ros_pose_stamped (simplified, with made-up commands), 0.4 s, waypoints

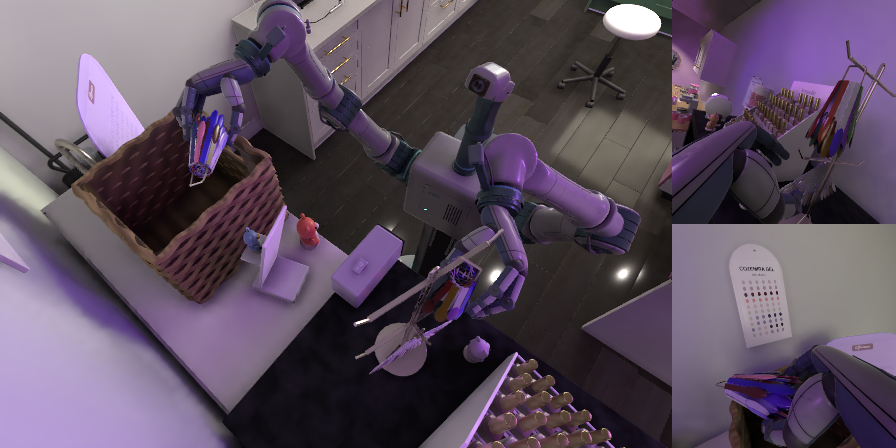R 552 -312 1658, 73 37 -58, 60 -75 28, 47, tips 16 14 122, 21 77 123, 4 75 123, -13 73 119, -28 71 107. L 537 147 1602, 88 -25 -40, -35 -91 -22, 43, tips 15 -18 122, 21 -77 123, 4 -77 123, -12 -78 119, -27 -80 107. Camera 769 135 2111, -38 -33 -86, -59 81 -5
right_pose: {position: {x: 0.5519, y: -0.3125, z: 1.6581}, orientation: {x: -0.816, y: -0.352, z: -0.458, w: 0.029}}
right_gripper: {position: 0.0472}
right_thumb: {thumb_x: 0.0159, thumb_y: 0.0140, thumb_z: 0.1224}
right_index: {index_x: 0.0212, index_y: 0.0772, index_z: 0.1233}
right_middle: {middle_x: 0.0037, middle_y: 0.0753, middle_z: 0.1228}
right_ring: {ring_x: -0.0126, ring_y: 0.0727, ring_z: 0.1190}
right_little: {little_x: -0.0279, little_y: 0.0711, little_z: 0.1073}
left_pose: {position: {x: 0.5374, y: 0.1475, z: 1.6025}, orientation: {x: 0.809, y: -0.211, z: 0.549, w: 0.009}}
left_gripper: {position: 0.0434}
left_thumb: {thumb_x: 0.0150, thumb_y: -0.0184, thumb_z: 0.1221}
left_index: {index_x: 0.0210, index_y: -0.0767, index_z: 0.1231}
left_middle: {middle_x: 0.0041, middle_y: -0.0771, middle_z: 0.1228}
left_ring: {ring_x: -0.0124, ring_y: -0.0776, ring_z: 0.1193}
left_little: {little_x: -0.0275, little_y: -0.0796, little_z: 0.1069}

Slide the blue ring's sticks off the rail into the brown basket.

right_pose: {position: {x: 0.5821, y: -0.3488, z: 1.6069}, orientation: {x: -0.845, y: -0.390, z: -0.359, w: -0.069}}
right_gripper: {position: 0.0322}
right_thumb: {thumb_x: 0.0159, thumb_y: 0.0290, thumb_z: 0.1194}
right_index: {index_x: 0.0210, index_y: 0.0656, index_z: 0.1222}
right_middle: {middle_x: 0.0039, middle_y: 0.0731, middle_z: 0.1219}
right_ring: {ring_x: -0.0126, ring_y: 0.0723, ring_z: 0.1190}
right_little: {little_x: -0.0279, little_y: 0.0716, little_z: 0.1073}
left_pose: {position: {x: 0.5417, y: 0.1466, z: 1.5972}, orientation: {x: 0.818, y: -0.198, z: 0.541, w: -0.004}}
left_gripper: {position: 0.0432}
left_thumb: {thumb_x: 0.0149, thumb_y: -0.0182, thumb_z: 0.1221}
left_index: {index_x: 0.0207, index_y: -0.0761, index_z: 0.1231}
left_middle: {middle_x: 0.0041, middle_y: -0.0772, middle_z: 0.1226}
left_ring: {ring_x: -0.0124, ring_y: -0.0772, ring_z: 0.1194}
left_little: {little_x: -0.0276, little_y: -0.0796, little_z: 0.1072}
